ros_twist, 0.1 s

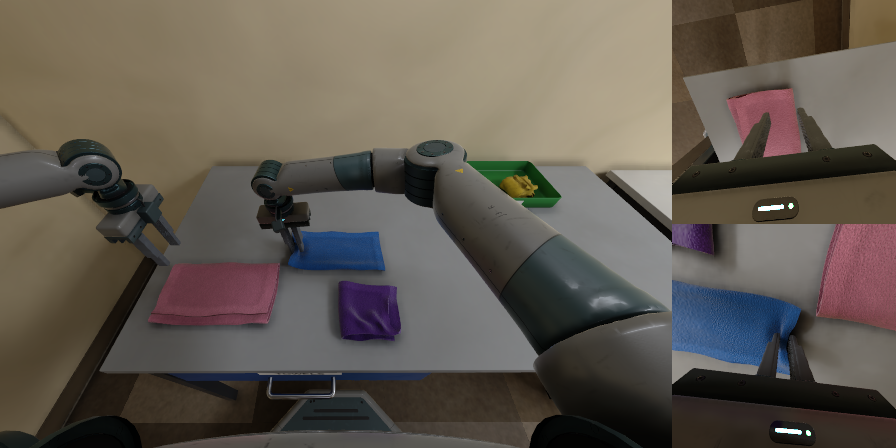R 567 121 817, 0 -11 -99, 0 99 -11, 17. L 486 425 912, 0 0 -100, 100 0 0, 51. Base. Head 0 49. Camera 133 3 1421, 66 0 -75, 0 -100 0

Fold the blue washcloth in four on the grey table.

right_twist: {linear: {x: 0.001, y: -0.010, z: 0.003}, angular: {x: -0.09, y: 0.00, z: 0.00}}
right_gripper: {position: 0.012}
left_twist: {linear: {x: 0.000, y: 0.000, z: 0.000}, angular: {x: 0.00, y: 0.00, z: 0.00}}
left_gripper: {position: 0.051}
cmd_vel: {linear: {x: 0.000, y: 0.000}, angular: {z: 0.00}}
head: {pan: 0.00, tilt: 0.00}
